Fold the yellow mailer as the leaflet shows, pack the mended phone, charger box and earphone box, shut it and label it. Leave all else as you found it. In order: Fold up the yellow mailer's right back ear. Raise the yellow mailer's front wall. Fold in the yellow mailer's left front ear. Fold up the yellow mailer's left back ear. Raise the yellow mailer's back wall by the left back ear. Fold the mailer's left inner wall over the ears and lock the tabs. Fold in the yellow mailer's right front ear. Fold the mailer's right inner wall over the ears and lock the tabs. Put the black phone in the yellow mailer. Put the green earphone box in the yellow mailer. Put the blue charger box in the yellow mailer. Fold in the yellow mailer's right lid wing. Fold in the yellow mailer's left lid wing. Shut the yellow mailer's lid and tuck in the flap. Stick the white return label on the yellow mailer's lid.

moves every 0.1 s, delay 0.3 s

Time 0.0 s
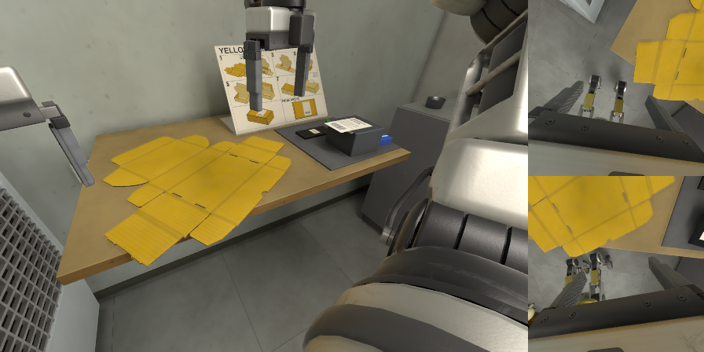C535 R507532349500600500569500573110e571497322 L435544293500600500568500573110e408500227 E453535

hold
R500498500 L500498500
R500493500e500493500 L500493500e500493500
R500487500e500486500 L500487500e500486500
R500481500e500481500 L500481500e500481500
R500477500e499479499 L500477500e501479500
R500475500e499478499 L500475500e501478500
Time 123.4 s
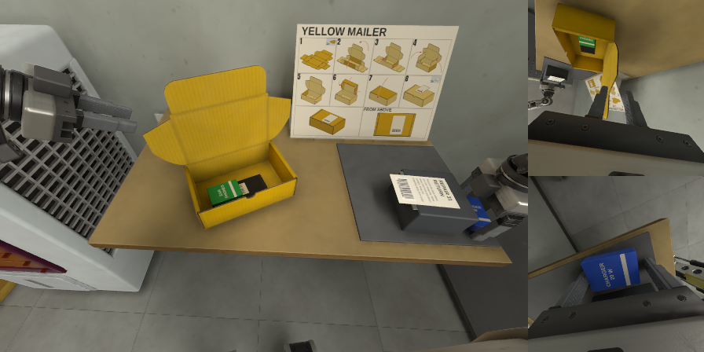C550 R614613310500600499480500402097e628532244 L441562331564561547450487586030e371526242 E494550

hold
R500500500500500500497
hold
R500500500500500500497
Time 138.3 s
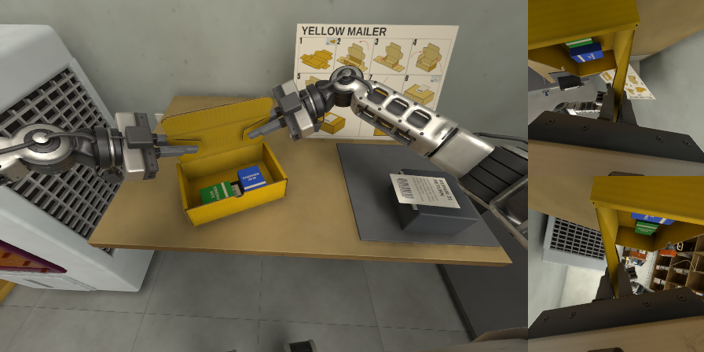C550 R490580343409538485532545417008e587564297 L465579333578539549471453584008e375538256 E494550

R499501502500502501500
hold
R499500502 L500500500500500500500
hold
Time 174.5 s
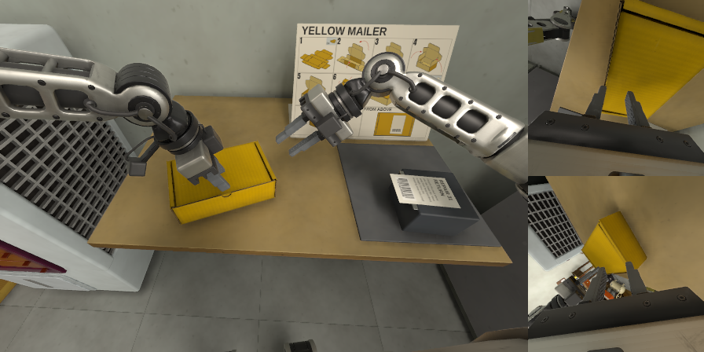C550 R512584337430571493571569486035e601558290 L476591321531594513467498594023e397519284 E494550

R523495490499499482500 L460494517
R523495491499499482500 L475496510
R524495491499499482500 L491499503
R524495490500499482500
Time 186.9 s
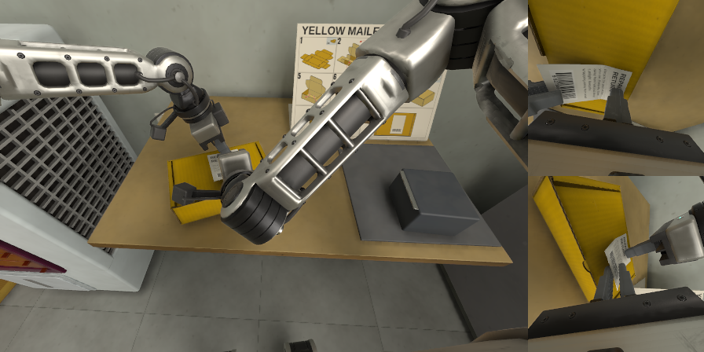C550 R483590323474558577482419556012e548516311 L478596344530595509468501595000e409525293 E494550

R541472503e552476490 L505494481
R538473503500500499540 L511495466
R523484502500500500540 L509505474
R507496501500500500540 L503513491
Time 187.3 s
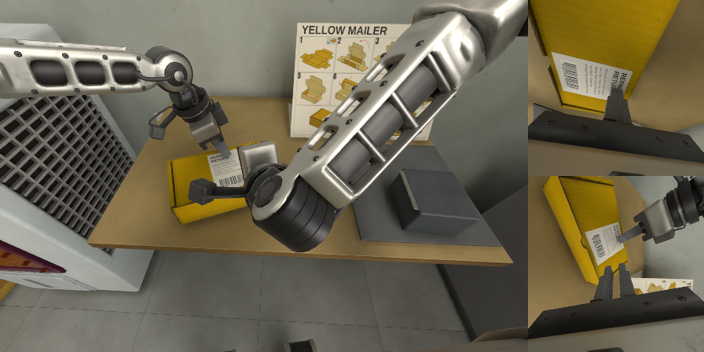C551 R494579318474559577482419556012e557508308 L478595342530595509468501595000e409524292 E494550

R500500502500501500512 L500512500
L499508501
R500501501 L499502501
L500496498
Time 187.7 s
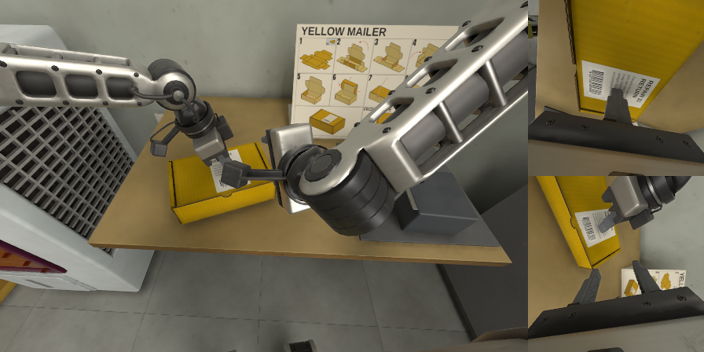C550 R502574319474559577482419556060e571503304 L481597334530595510468500595000e407523291 E494550

L505493483
L510495470
L508505477
L503513492e503502502
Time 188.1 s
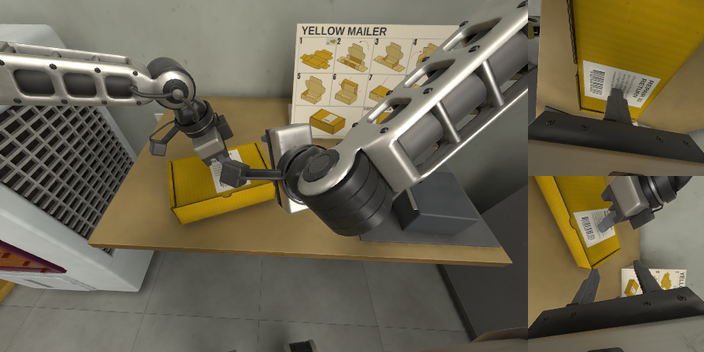C551 R502574319475559577483419556060e571503304 L481596332529595509468501595000e407522291 E494550

L500512499e503502502
L499508500
L499502500
L497493499499500500540
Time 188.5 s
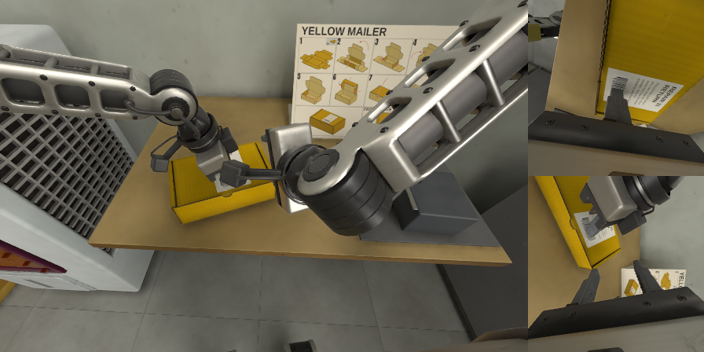C550 R502574319475559577483419556060e571503304 L484597325530595510468500595000e406521290 E494550

L490480495499500500540
L482470491500500500540
L473473485500500500520
L466480482
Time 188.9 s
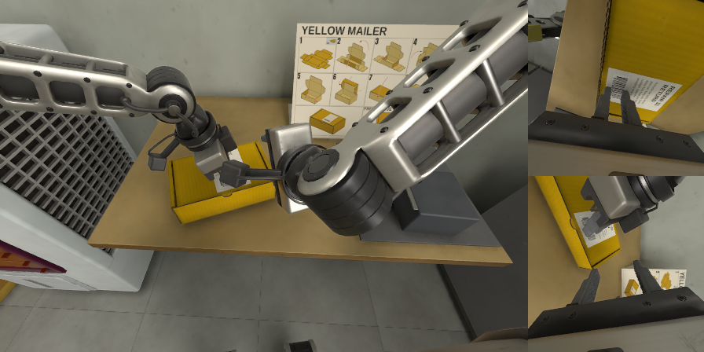C551 R502574319475559577482419556060e571503304 L483595324530595509468501595034e406520290 E494550

L463484480
L463484480
L463483480e472497463
L465484481
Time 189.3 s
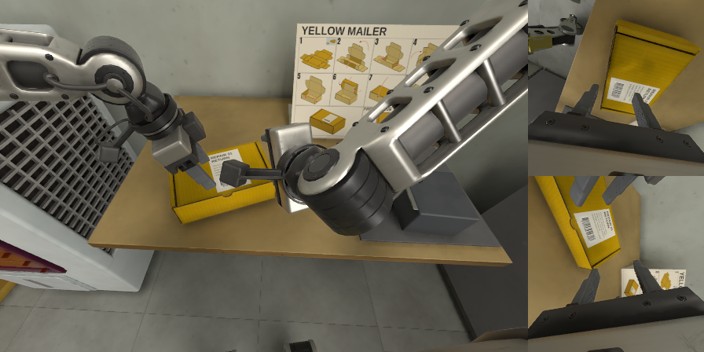C550 R502574319474559577483419556060e571503304 L470584318530595509468501595060e394515280 E494550

L478491488
hold
hold
hold
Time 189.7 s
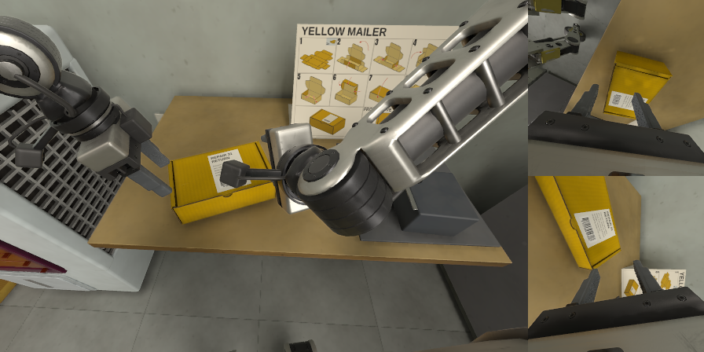C550 R502574319474559577482419556060e571503304 L455577310530595509468501595060e381515264 E494550

hold
hold
hold
hold
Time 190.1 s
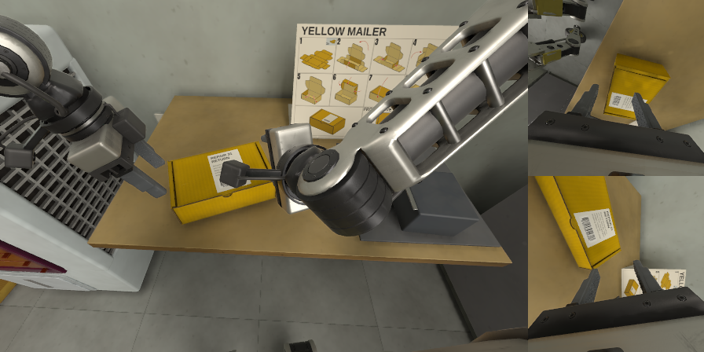C550 R502574319475559577483419556060e571503304 L454577309530595509468501595060e380515262 E494550

hold
hold
hold
hold
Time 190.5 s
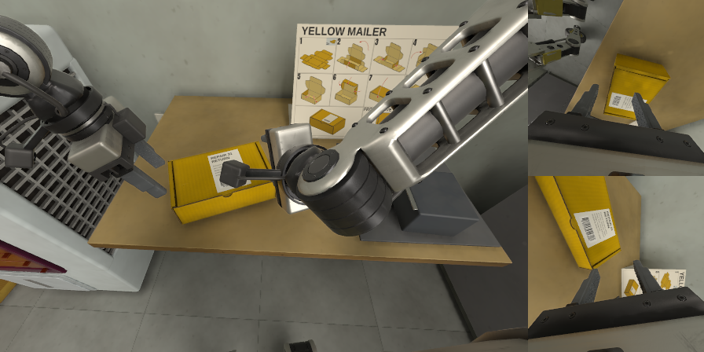C550 R502574319475559577483419556060e571503304 L454577310530595509468501595060e380515262 E494550

hold
hold
hold
hold
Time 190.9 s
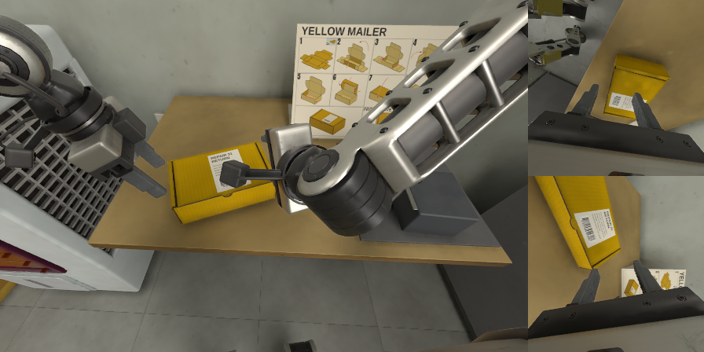C550 R502574319475559577483419556060e571503304 L454577310530595509468501595060e380515262 E494550

done
